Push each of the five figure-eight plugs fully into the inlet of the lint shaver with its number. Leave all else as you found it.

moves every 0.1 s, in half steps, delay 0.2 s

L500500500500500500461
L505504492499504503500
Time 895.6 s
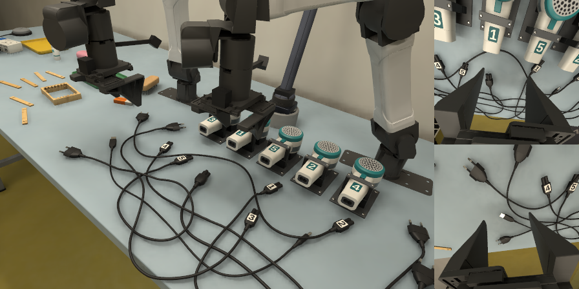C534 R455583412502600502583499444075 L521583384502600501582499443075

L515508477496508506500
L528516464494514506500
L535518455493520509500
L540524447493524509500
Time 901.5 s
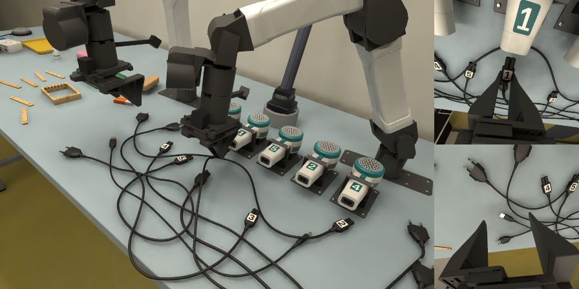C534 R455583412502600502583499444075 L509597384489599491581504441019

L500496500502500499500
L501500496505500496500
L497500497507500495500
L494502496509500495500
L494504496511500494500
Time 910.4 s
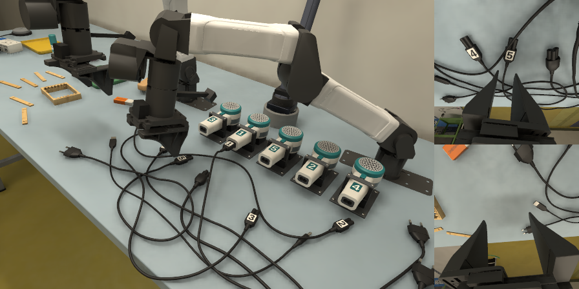C534 R434583425494600497584504447075 L483598384483598490561502421028

L498516494
L497504492
L493494492
hold
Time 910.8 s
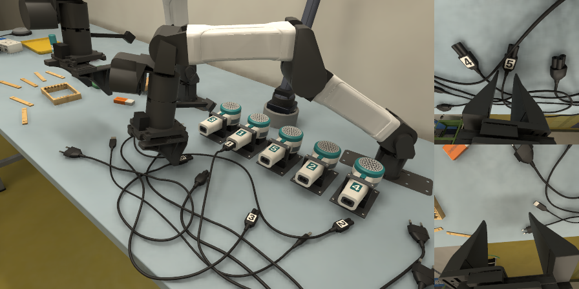C534 R434583425494600497584504447075 L483604383484598490561502421028

hold
L497482497
hold
hold
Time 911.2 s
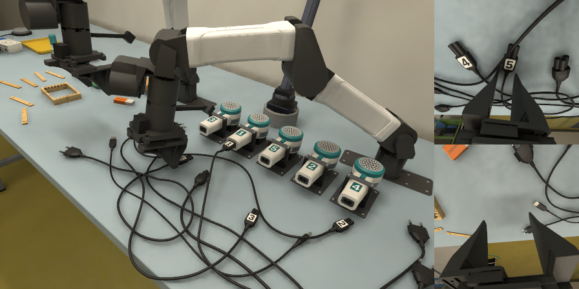C534 R434583425494600497584504446075 L483605383484598490562502421028

hold
L497486497
L497488499
L501490508
L506490517
L511490517
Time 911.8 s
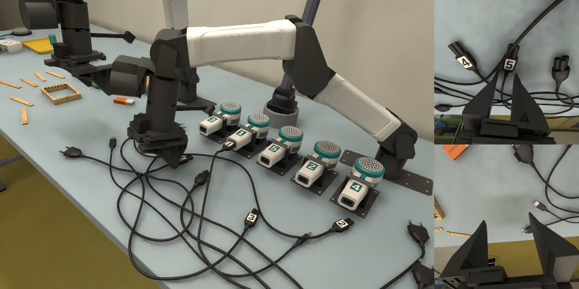C534 R434583425494600497584504446075 L483605384483598490561503421028

L513488519
L513488519
L515488518499500504472
hold
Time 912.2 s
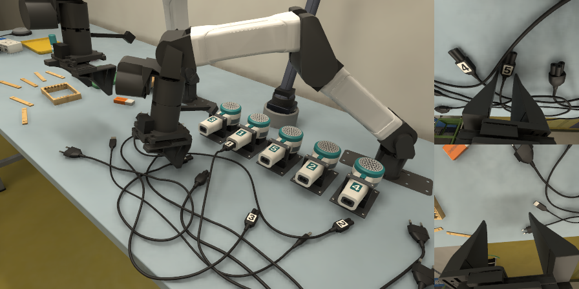C534 R434583425494600497584504446075 L486605386483598490562503421024

L507488508501500502500
L501490504
L501490502
L500496494499500498500
L500502483501500496500
L496494476
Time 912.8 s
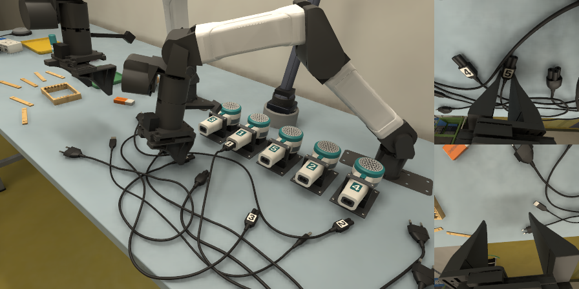C534 R434583425494600497584504446075 L487605386482598490562503421019

L494486472501500497500
L498482477
L502484489
L502492495
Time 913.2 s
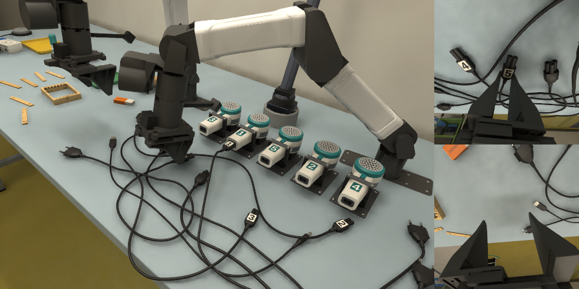C534 R434583425494600497584504446075 L486601383483598490562503421019

hold
hold
L502470495501498504500
L505442492501496508500
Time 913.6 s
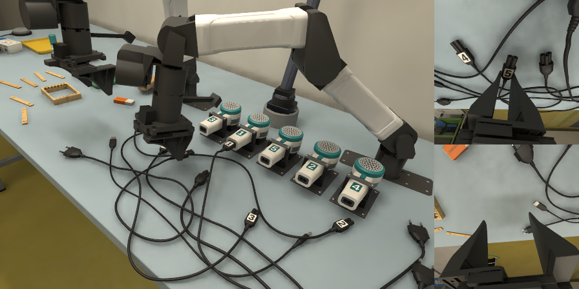C534 R434583425494600497584504446075 L487600382484598490562502421019

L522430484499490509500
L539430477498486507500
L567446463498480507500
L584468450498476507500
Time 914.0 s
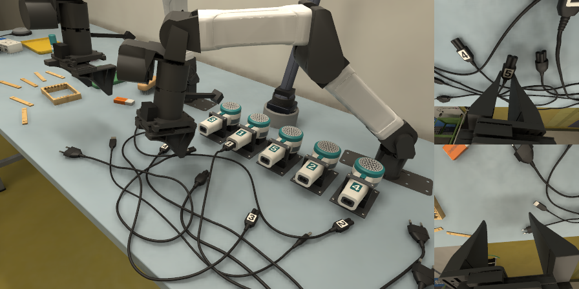C534 R434583425494600497584504446075 L491593380484598489565502424019

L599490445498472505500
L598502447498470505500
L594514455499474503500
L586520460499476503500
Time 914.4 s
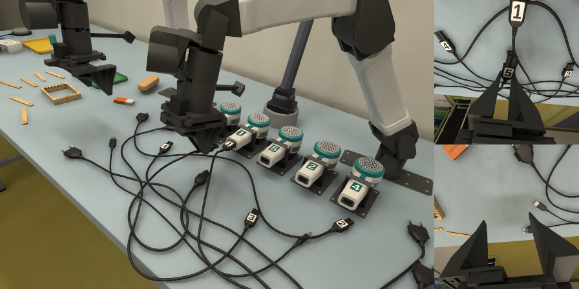C534 R433583425494600497584504446075 L505590373483598487575504434019

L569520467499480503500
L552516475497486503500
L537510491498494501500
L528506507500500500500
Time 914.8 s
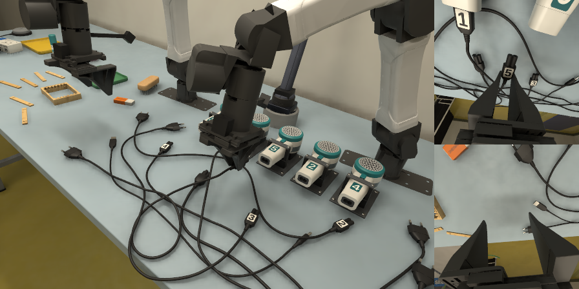C534 R433583425494600497584504446075 L520595366484598485583504444019

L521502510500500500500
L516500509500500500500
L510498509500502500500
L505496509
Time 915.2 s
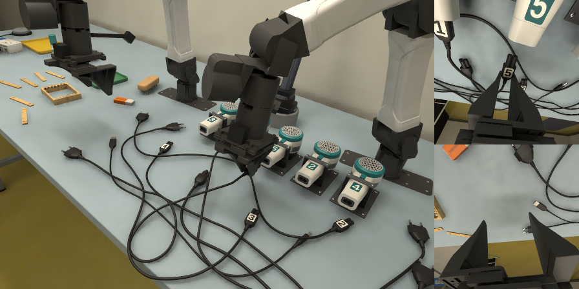C534 R433583425494600497584504446075 L525597367486598485583504444019

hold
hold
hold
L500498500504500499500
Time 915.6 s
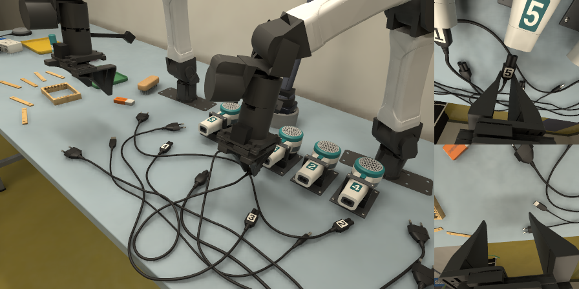C534 R433583425494600497584504446075 L525597368486598485583503444019

L497500497507500495500
L495502498508500493500
L494504496510500492500
L496504495509500495500
L499502496507500495500
